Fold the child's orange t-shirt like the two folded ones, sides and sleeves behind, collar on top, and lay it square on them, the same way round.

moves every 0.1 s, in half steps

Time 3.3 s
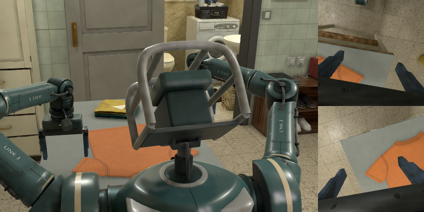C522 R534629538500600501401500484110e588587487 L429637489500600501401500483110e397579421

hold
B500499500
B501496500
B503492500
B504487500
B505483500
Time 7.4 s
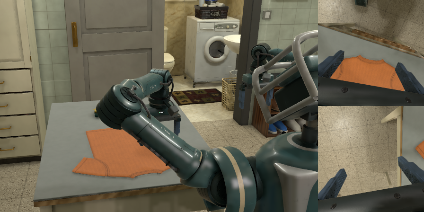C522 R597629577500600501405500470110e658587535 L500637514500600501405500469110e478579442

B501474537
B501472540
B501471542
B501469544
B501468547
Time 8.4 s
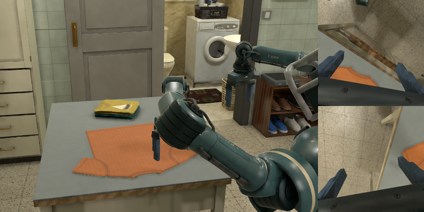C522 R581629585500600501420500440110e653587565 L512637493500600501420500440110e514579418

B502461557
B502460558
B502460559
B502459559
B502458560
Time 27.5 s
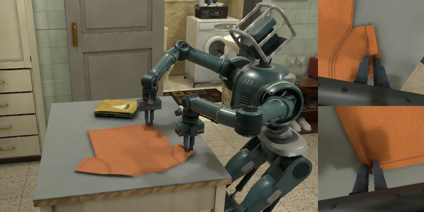C522 R490680645499600500405499469012e531601703 L532680578499600500595501531012e575619515

R502506502500500498494 L500504498500500498494
hold
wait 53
R502498502 L502496500
R504488502 L506486500
R508482502 L510480503e504486498
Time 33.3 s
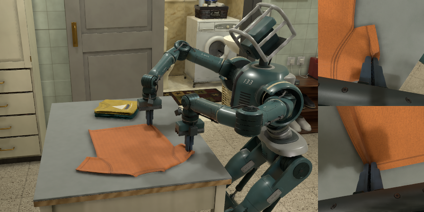C522 R491679645500600500405500470003e531600704 L533679578500600500595500531003e575619515

R512482505 L512480505e506480496
R518486507 L518482505e506488496
R522486507 L522484507e506492496
R529488510 L529484510
R533490512 L533486510
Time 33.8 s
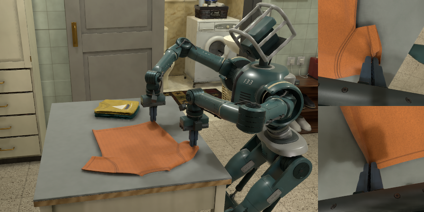C522 R496675646500600500405500469003e533597707 L538674580500600500595500531003e576616515

R535492512 L535490510
R535494510 L535492510
R535496510 L535494512
R533498512 L535496512
R533498512 L535498512
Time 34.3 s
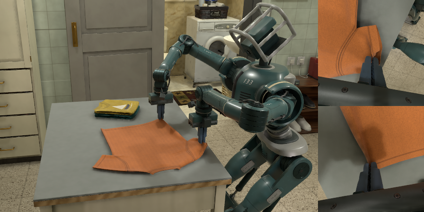C522 R505673649500600500405500469003e536594713 L547672583500600500595500531003e578615514

R535498512 L535498510
R535498512 L533498510
R533498512 L533498510
R531500510 L533498512
R531500510 L531498510
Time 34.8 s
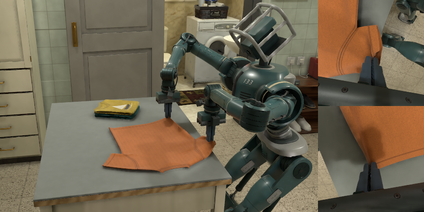C522 R514673652500600500405500469003e539593718 L556672586500600500595500531003e578614513

R529500510 L527500510
R526500508 L526500508
R522500507 L524500507
R520500507 L520500505
R518500507 L518500505e500490502
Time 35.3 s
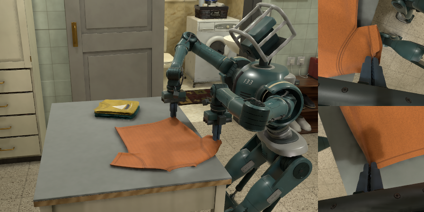C522 R520673654500600500405500469003e542592722 L563672588500600500595500531003e578613514

R514500505 L516500505
R510500503
hold
hold
hold
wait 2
